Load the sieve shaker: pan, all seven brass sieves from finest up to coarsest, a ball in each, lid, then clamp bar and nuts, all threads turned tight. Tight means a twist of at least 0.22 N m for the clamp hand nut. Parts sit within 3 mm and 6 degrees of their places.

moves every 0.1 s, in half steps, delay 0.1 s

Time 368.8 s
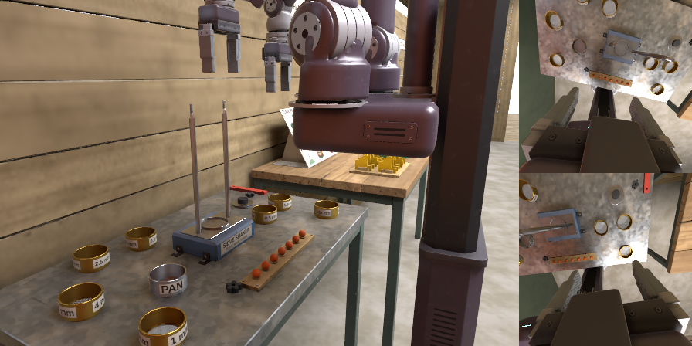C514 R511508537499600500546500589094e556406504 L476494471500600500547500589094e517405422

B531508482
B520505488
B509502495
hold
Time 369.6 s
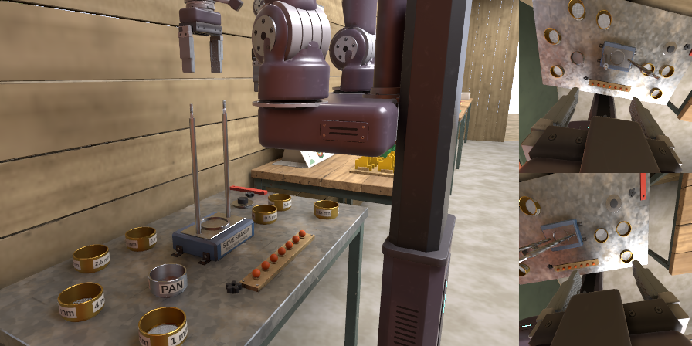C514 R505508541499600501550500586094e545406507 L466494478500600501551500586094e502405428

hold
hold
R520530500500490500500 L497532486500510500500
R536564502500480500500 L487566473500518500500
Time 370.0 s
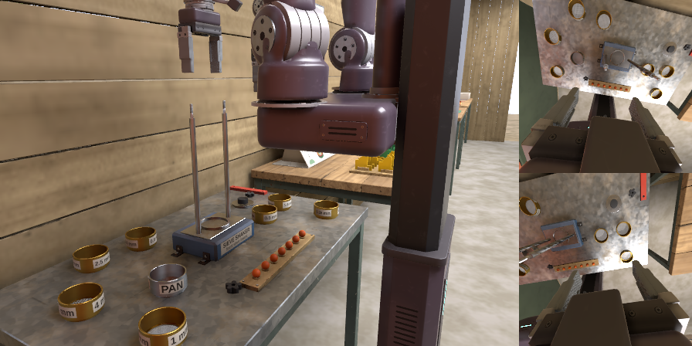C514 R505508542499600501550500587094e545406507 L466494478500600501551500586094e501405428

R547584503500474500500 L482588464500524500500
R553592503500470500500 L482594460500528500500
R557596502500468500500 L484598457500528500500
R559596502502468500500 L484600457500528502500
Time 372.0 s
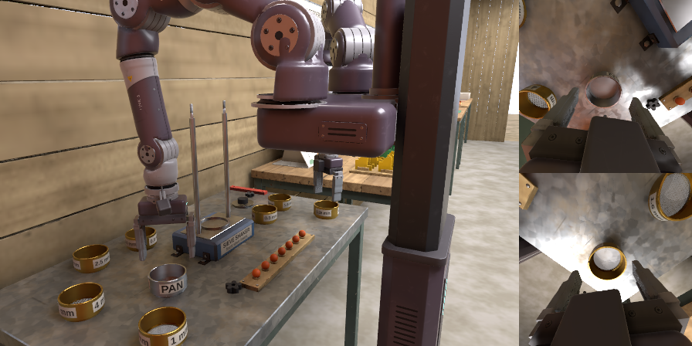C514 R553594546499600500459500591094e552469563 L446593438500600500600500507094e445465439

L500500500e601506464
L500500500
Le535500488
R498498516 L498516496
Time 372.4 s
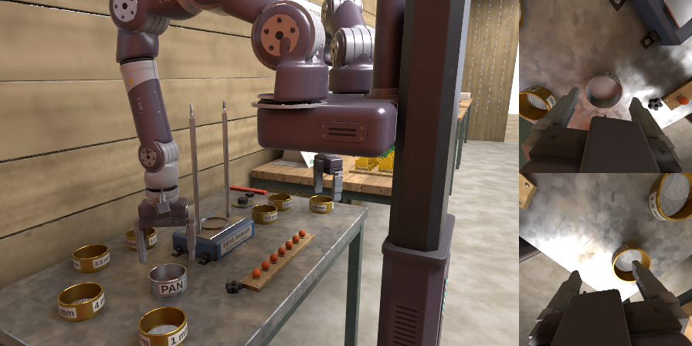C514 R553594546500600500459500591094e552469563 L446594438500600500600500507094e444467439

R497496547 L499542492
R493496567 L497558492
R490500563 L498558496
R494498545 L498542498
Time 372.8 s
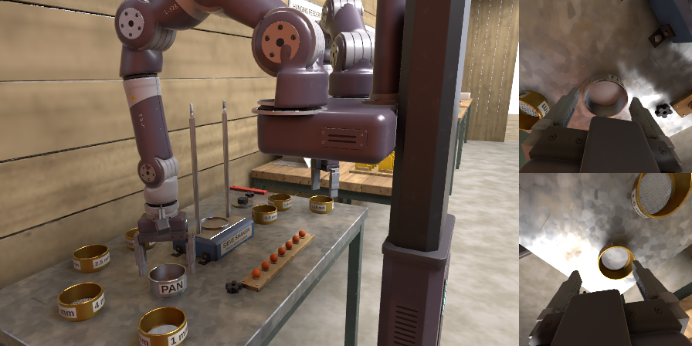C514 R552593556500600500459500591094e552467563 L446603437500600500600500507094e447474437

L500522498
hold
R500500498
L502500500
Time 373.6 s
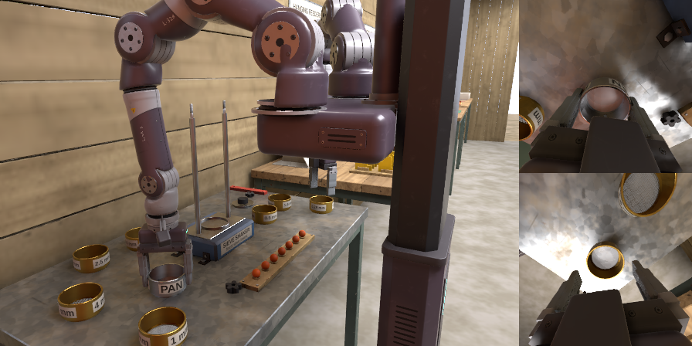C514 R551593560500600500459500591094e551466564 L446607437500600500600500507081e446480437

hold
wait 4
L500482498
L500452498
L509430507
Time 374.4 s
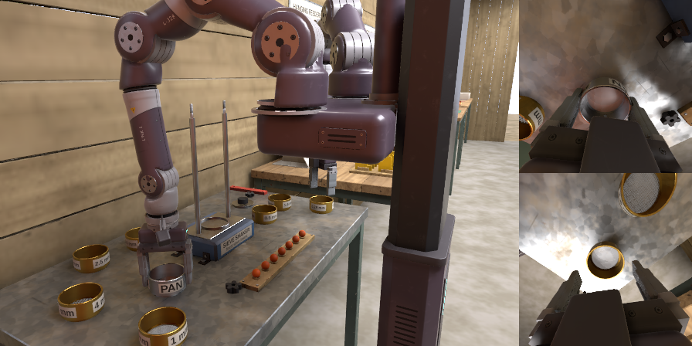C514 R551593560500600500459500591094e551466564 L446606437500600500600500507081e446479437

L524420522
L544432538
L564456554
L573476565
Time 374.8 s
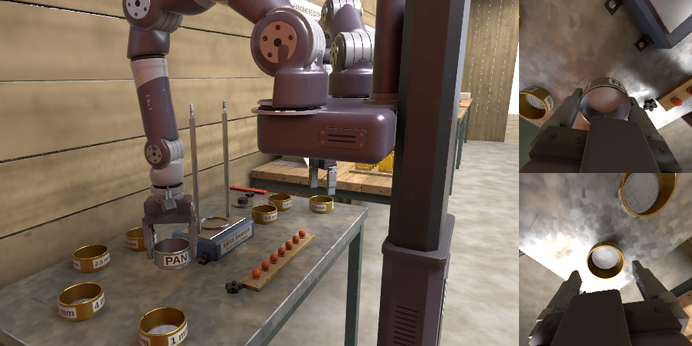C514 R551593560500600500459500591094e551466564 L450591442499600500600501507081e452464441

L575484571
L572486573
L564484578
L553484585
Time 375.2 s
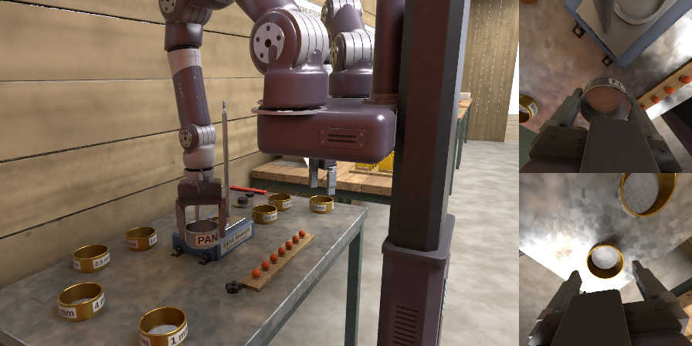C514 R551593560500600500459500591094e551466564 L466587456499600500600501507081e465460458

L545484592
L534486597e554488559
L522486598e544492554
L498490595500500500500
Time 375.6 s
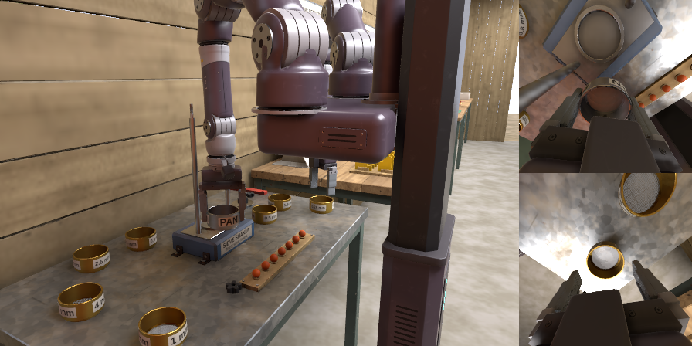C514 R551593560500600500459500591094e551466564 L476583476500600500600500507081e479457470

L464494584
L447496568
L446498546
L462498524
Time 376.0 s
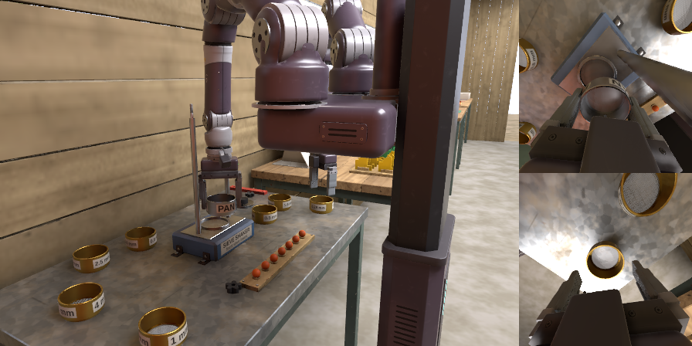C514 R551593560499600500459500591094e551466564 L470582493500600500600500507081e479458476

L483498508
hold
hold
hold
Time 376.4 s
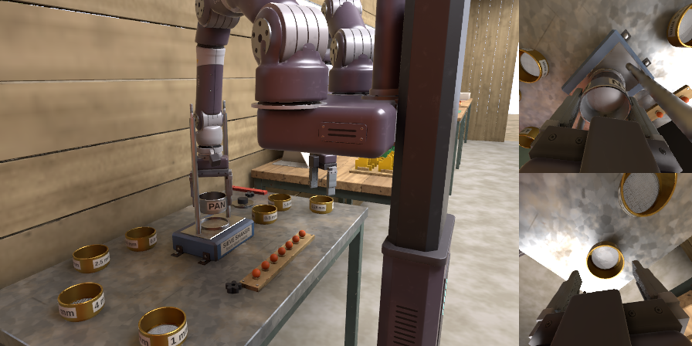C514 R551593560499600500459500591094e551466564 L465582497500600500600500507081e477459476

hold
hold
R502498496
hold
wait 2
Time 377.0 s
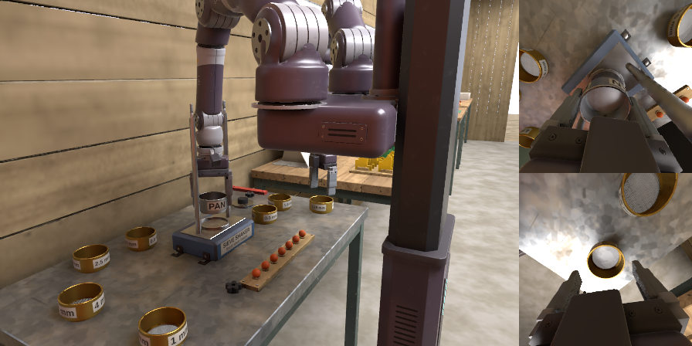C514 R552593560499600500459500591094e551466564 L465582497500600500600500507081e477459476

L502520500
L504540500
L504542500
L500530500
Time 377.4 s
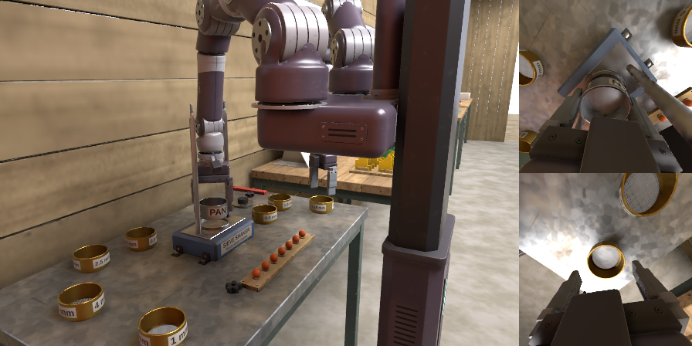C514 R552593560499600500459500591094e551466564 L466587497500600500600500507081e477463477

L500520498
L500514498
L500510498
L500508498
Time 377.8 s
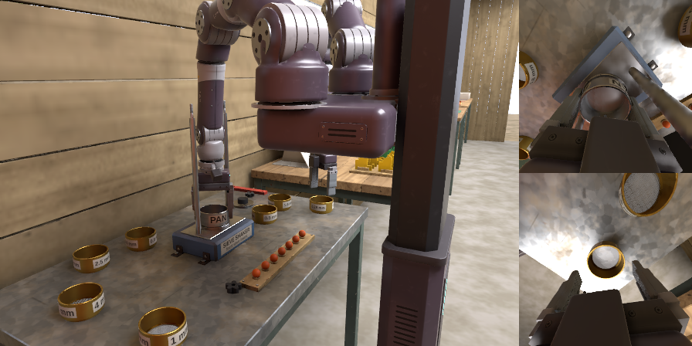C514 R551593560499600500459500591094e551466564 L466592497500600500600500507081e476468478

hold
hold
R500530500 L502502498500500500512
R498558500
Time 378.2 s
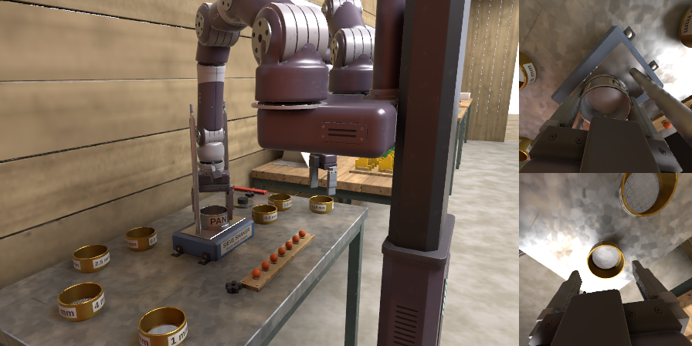C514 R551593560499600500459500591094e551466564 L466592497500600500600500507087e476469478

R498564500
R500550500 L500492500
R500530498 L500464498
R500514498502500500476 L507436493
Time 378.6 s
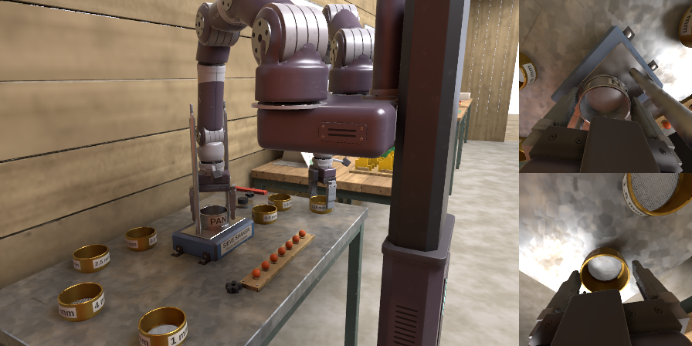C514 R551606560500600500459500591094e551478566 L466591497500600500600500507093e476469478

L538440474
L570464453498498500500
R502498498 L590486441496490496500
L596498438495480492460
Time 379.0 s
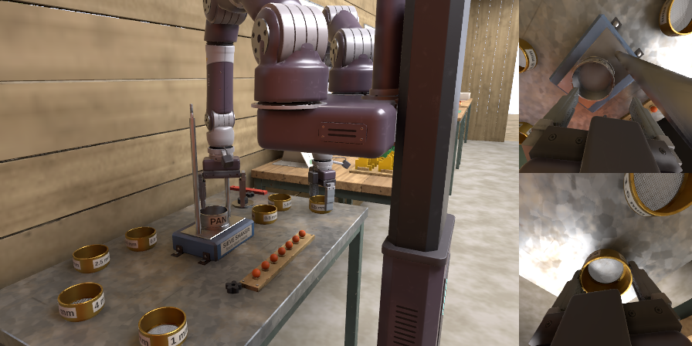C514 R551607560500600501459499591082e551480566 L475581491500600500600500509093e481457476

L590504439493472491460
L577504446491468489460
Re499500508 L547502467493478493478
Re498502518
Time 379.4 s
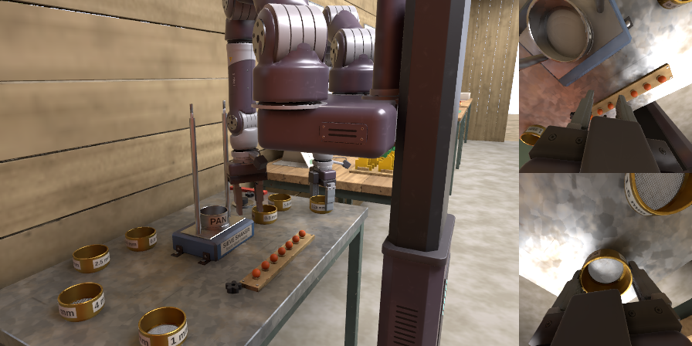C514 R551607560500600501459499591082e551480566 L493582480506600496596495528032e492456472

Re496504522
Re496504522 L500500498500500498500
hold
R500478498 L513500485498490496500
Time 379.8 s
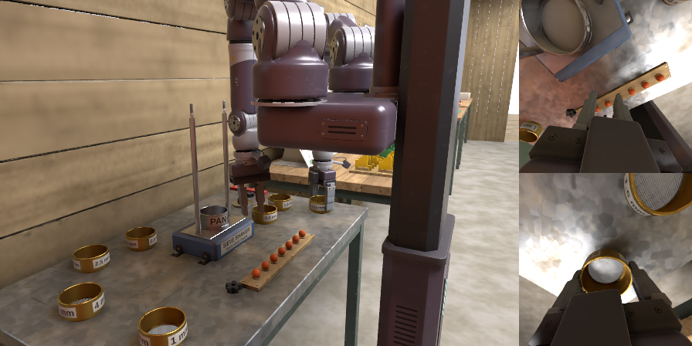C514 R551607560500600500459499591082e550481570 L494582480507600495595494529032e493457471

R500446498 L528502463493476493500
R489422487 L529504445489468491500
R473418469 L514506438487464491500
R453434449 L493506434487464491500
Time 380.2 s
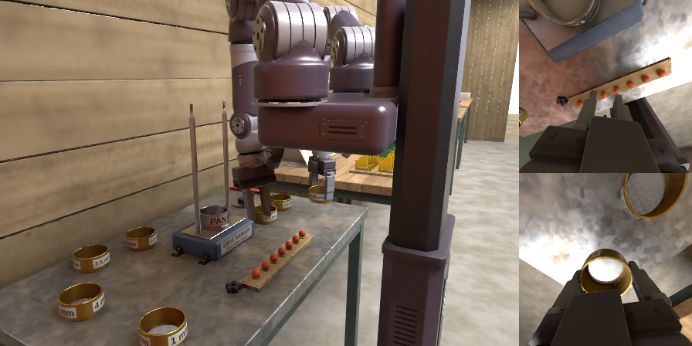C514 R550595559500600501459499591082e549472570 L498583472513599492589492546032e494457468

R435458434 L475504432487464491500
R426474425 L461504430485464491500
R423480419 L453504428483466492500
R423482419498500500500 L449504429483466494500
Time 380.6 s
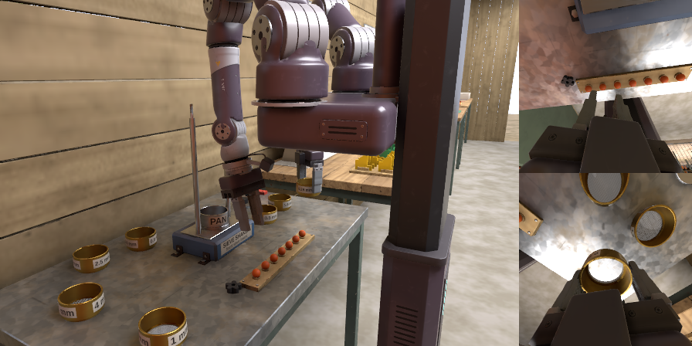C514 R536587545500600501459499591082e532463562 L492584458523596487573492568032e483459463

R423482419 L449504431483466494500
R424480421 L456504438483470496500
R426480421 L465504451486478497500
R426482421 L479504470492486499500
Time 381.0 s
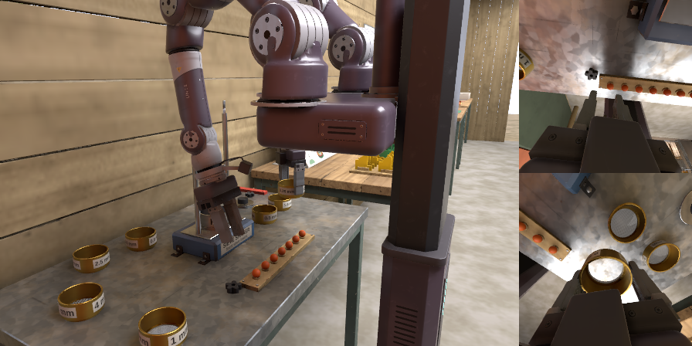C514 R520583529500600501460499591082e508460544 L482585444531593482555498584032e463462457

R426482423 L493502487
R424480423
R424480423500500500500
R422482421
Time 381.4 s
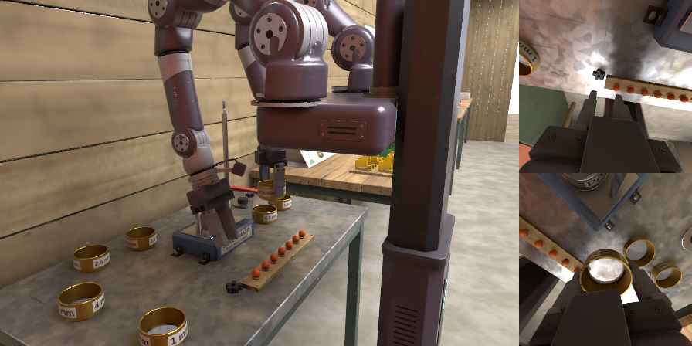C514 R504579512500600501460499591082e494454518 L480585441532593481551499586032e458463454

R422482421
R420480424
R418480428
R427486449
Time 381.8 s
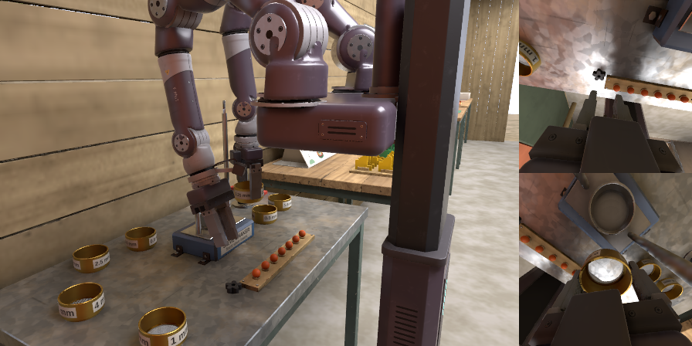C514 R488575496500600501460499591082e491449497 L480585441532593481551500586032e458463455

R439492478498500502500
R448494501
R455494511
R457496510
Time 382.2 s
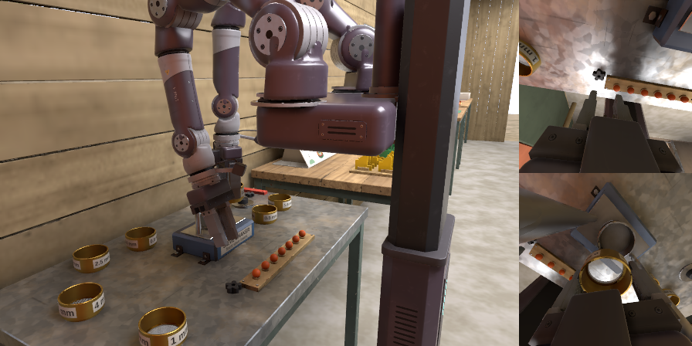C514 R476573492500600500460500591082e490448493 L480585441532593481551499586032e458463455

R455498517502500500500
R456498523
R474498517
R490498505
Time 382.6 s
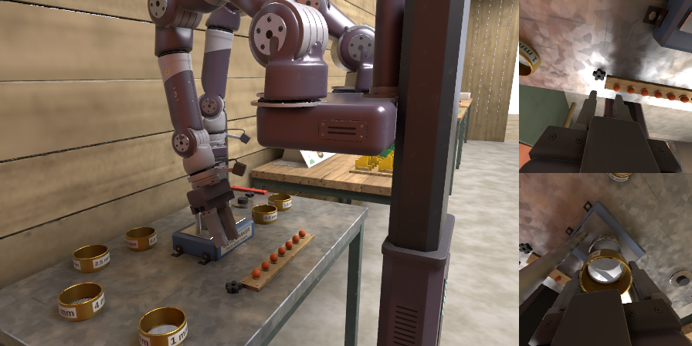C514 R466573496500600500460500591082e488450495 L480585441532593481551499586032e458463455

hold
hold
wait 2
R502500502
L500498502
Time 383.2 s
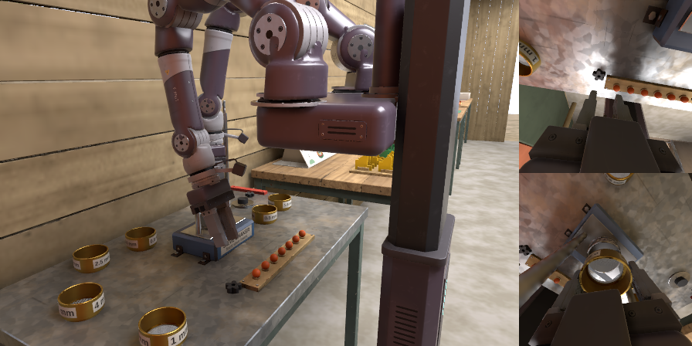C514 R466573496500600501460499591082e488450496 L480585441532593481551499586032e458463455

hold
hold
L502500500
hold
R502510498
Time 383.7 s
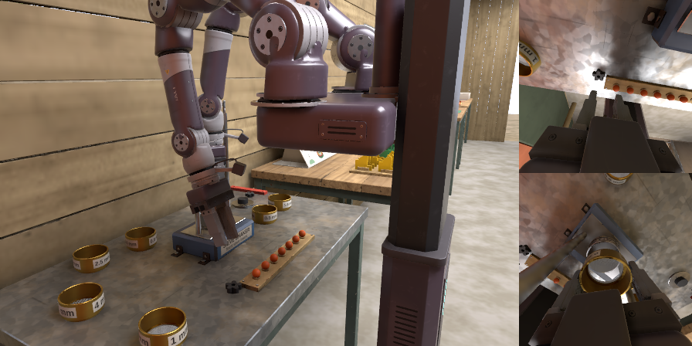C514 R466573496500600501460499591082e488450496 L479585442532593481551499586032e458463455

R502530496
R502540496
R502534498
R500524500
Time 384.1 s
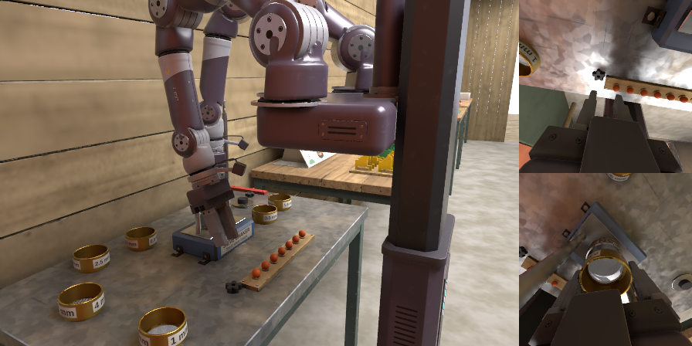C514 R466579496500600501460499592082e486455496 L480585442532593481551499586032e458463455

R500516500
R502512500
R502508500
R502508500498498500500
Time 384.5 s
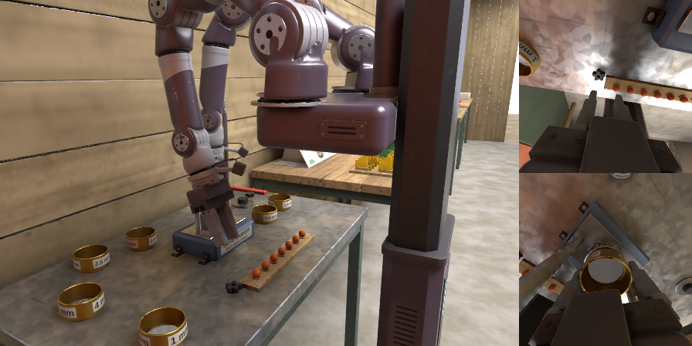C514 R466583496500600501460499592082e485458495 L480585442532593481551499586032e458463455

R504508500
R504508500
hold
hold
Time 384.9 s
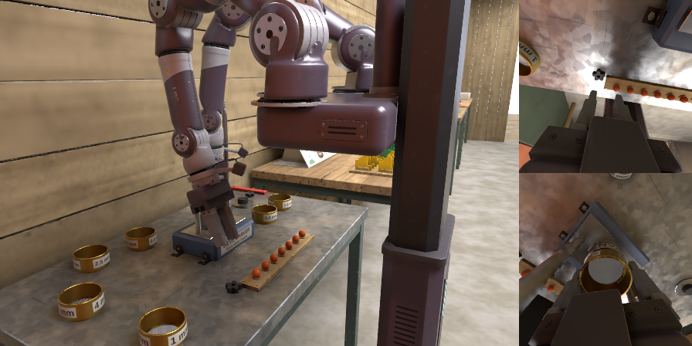C514 R466583496500600501459499591082e485459495 L480585442532593481551499586032e458463455

R504508500498500500512 L518514502498500500500
L537528504
L547536505
R502492500 L549538503
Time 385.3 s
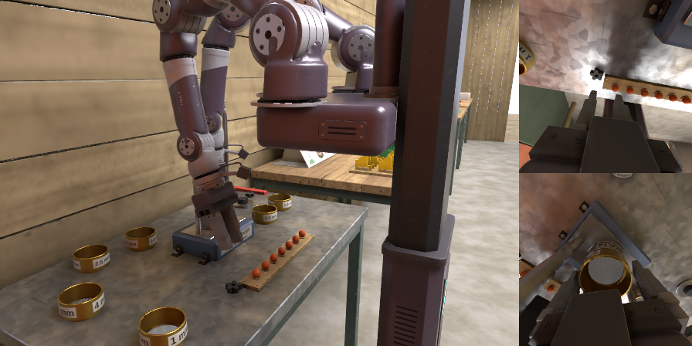C514 R466584496500600500459499591094e485460496 L483588442532593480551500586032e460466457

R504462498 L542532502
R510436495 L530522501
R538440478 L516512502
R569464463
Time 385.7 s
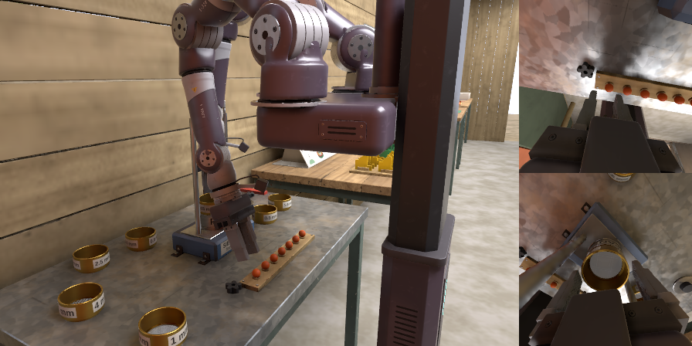C514 R467577496499600500459500591094e487453496 L492595443532593480552500586032e468473460

R583490469
R583508488
R578520516
R568530553
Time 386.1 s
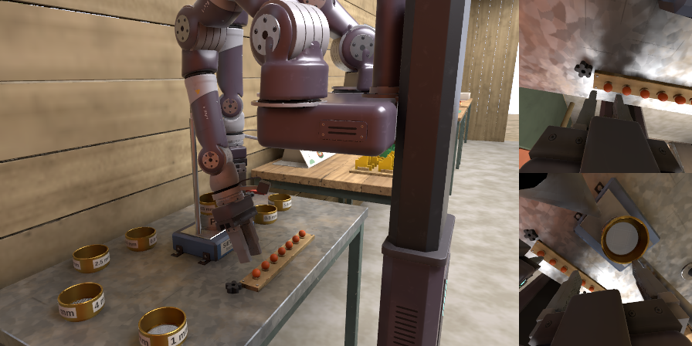C514 R482574490499600500459500591094e491448491 L492596443532593481551500586032e469474459

R557536583
R550538593
R542540596
R536540599
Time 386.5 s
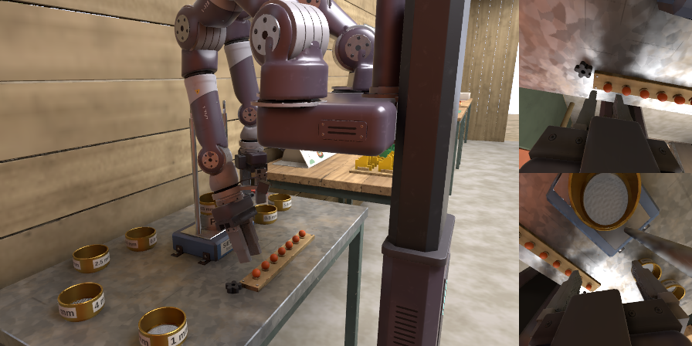C514 R494581505499600500459500591094e490454506 L492596444532593481551500586032e469474459

R530540601
R524540602
R518536595
R512528577
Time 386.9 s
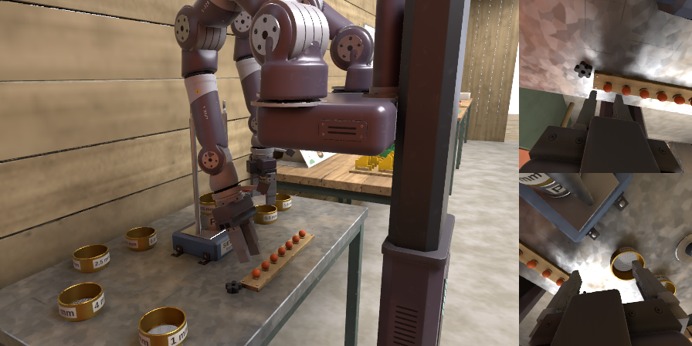C514 R500590526499600499459500591094e495463529 L492596444532593481551500586032e469474459

R507518552
R502508524
hold
hold
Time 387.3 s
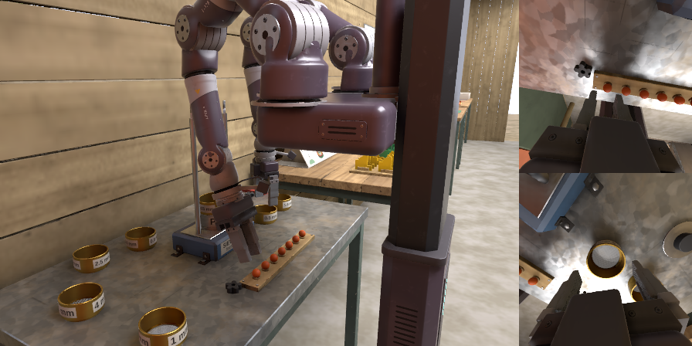C514 R502594538500600500459500591094e500467540 L492596444532593481551500586032e469474459

hold
hold
hold
R498498498
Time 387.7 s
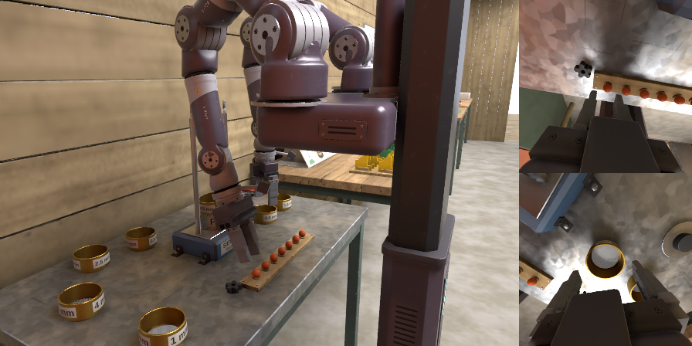C514 R502594538500600501459499591094e500467540 L492596444532593481551500586032e469474459

hold
hold
hold
R500528500 L510524497
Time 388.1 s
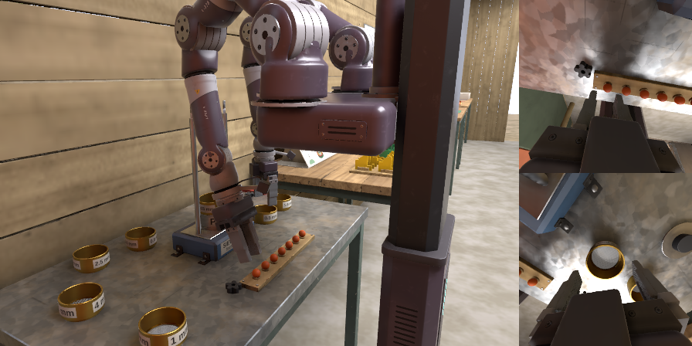C514 R502594538500600501459499591094e499467539 L492596444532593481551500586032e469474459

R498556498 L518546494
R500562498 L519548492
R500548500 L512534495
R502528500 L508520495
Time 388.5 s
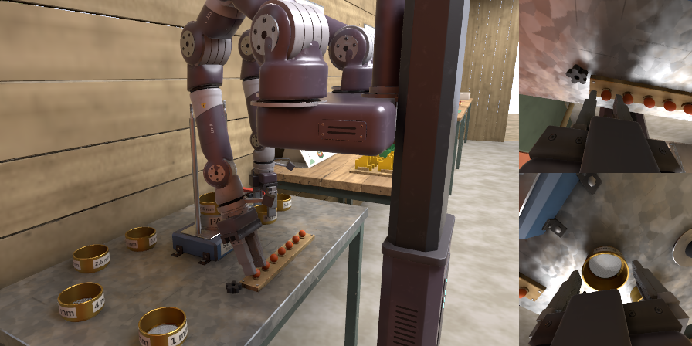C514 R501604538500600500459500591094e498476540 L495604443532593481551500586032e471481459

R502512498
R502504498 L502502498
hold
hold
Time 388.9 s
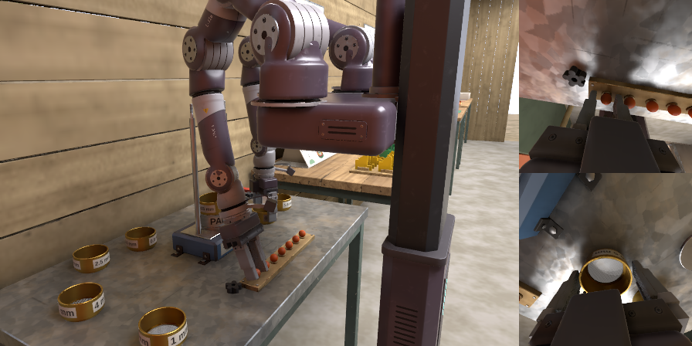C514 R501607538500600501459499591094e498480540 L496606442532593481551500586032e472484459

R500498500500500500476 L500500500500500500477
hold
hold
hold
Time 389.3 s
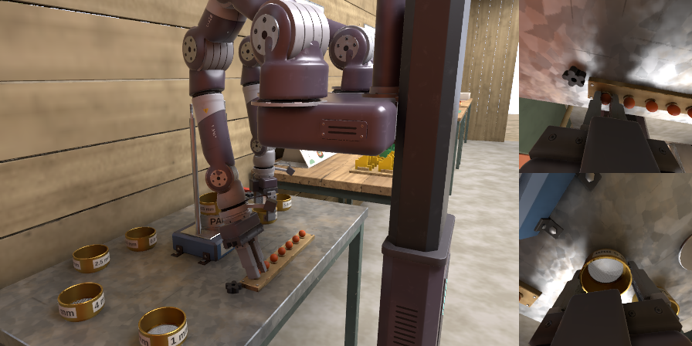C514 R501607538500600500459500591081e498480540 L496606442532593481551500586018e472484459

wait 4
R500496498 L500494498
R500470498 L500468498
R502438496 L502436500
R502418482 L502412502
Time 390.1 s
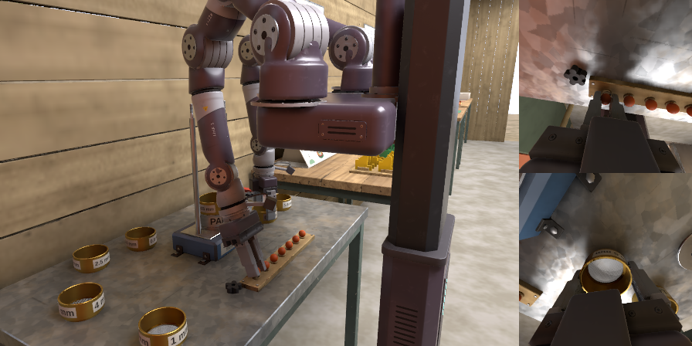C514 R501605538500600501459499591081e498478540 L496603442532593481551500586018e472481459

R500414464 L499404510500500502500
R498428440 L488416539505500508500
R498446422 L477436569507500513500
R499464428 L469456590510500517500
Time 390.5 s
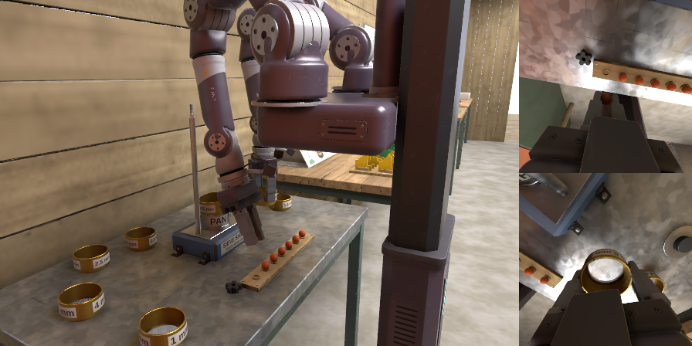C514 R501588531500600501459499591081e497461533 L494585446529594483551500586018e475462459

R499476446 L464468600512500521500
R501488470 L463472606514500523500
L463472606514500521500
L464474600514500519500
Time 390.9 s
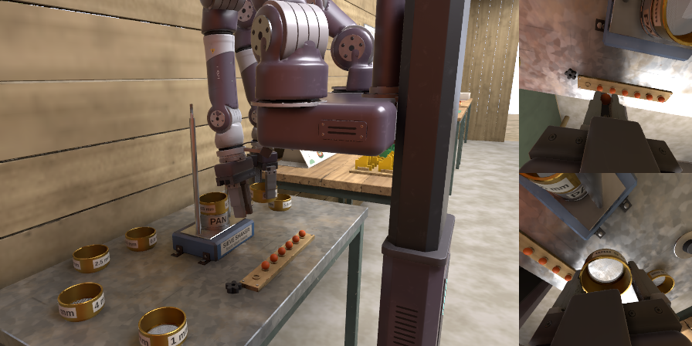C514 R501583519500600501459499591081e494456521 L488577466515598490551500586018e481451467

R500498500 L463476592512500517500
L455480587510500515500
L438486583509500511500
L430492567
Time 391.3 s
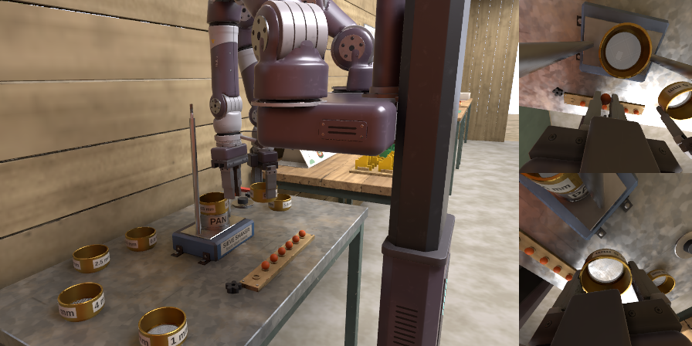C514 R501582519500600500459500591081e494456521 L479572485503600498551500586018e482446477

L437496549502500504500
L460498526
L485498510
hold
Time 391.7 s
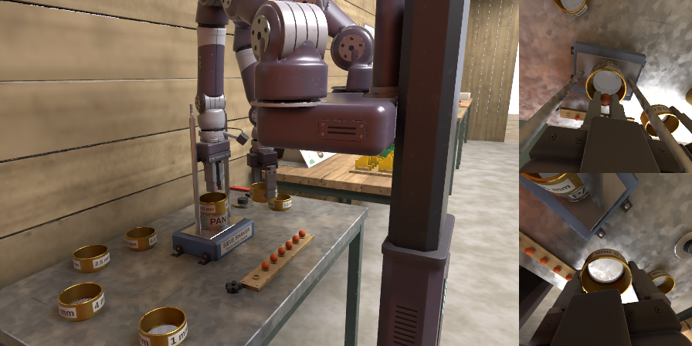C514 R500582519500600500459500591081e494456522 L467571496501600500551500586018e477448477

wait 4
L500500498
hold
hold
L502504498
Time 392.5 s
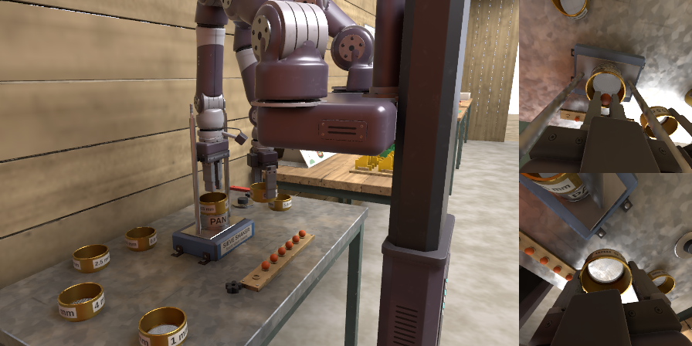C514 R501582519500600500459500591081e494456522 L467571496500600500551500586018e477448477

L502528500
L500552500
L500558500
L500550498
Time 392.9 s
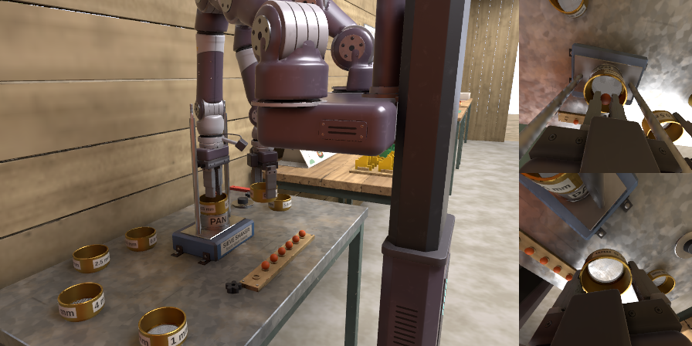C514 R501582519500600500459500591081e494456522 L467577496500600499551500586018e476453479

L502530498
L502514500502500502510
hold
hold
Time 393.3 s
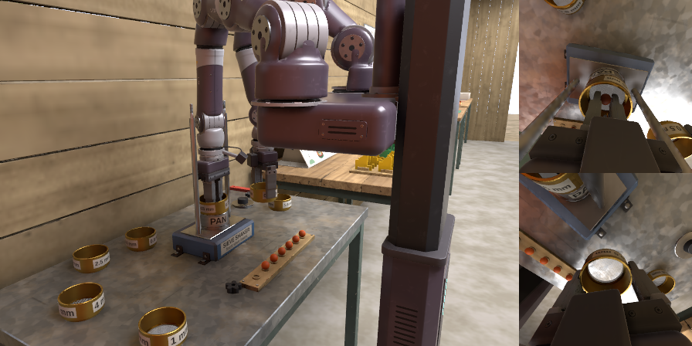C514 R501582519500600500459500591081e494456522 L466584496500600500551500586027e475459481

hold
hold
hold
L500498498
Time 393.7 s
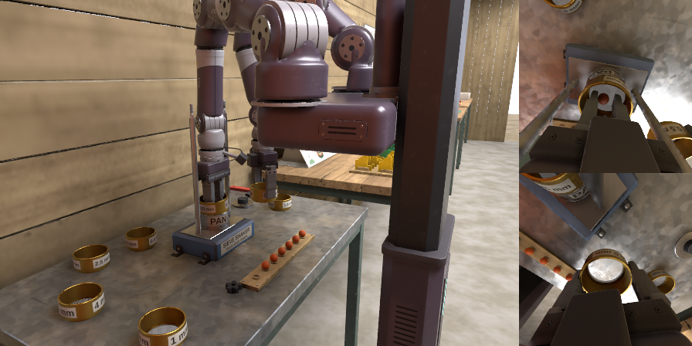C514 R501582519500600500459500591081e494456522 L467584496500600500551500586028e475459481

L502468498
L510438495
L538442474
L563466447500504500500
